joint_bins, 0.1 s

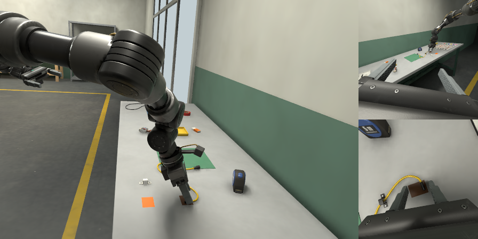R joints 18 89 -52 101 -47 -31 -23, 347 -686 26, 21 -37 -90, -88 -48 0, 53. L joints 61 50 -73 98 -19 41 -140, 529 120 255, -1 -100 -7, -94 3 -35, 110. Torso joints 762. Camera -288 -905 468, 88 37 -29, 41 -91 9

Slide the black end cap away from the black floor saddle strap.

128 135 129 140 126 123 134 205 128 128 128 128 128 128 128 255 128
